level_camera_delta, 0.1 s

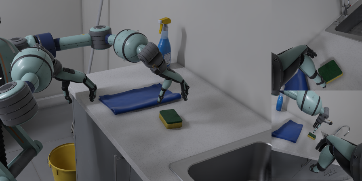R -175 646 1172, 18 98 4, 97 -19 17, 60, tips 15 9 124, 21 85 125, 4 84 125, -12 85 122. L 166 707 1297, 0 100 0, -95 0 -30, 94, tips 15 8 124, 21 -100 126, 4 -102 125, -13 -103 121. Camera 807, 1 46 89, 100 -3 0

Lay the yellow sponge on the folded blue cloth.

R497498491499502501501t500500500i500501500m500500500r500500500 L501522483500500500499t500500500i500499500m500500500r500500500
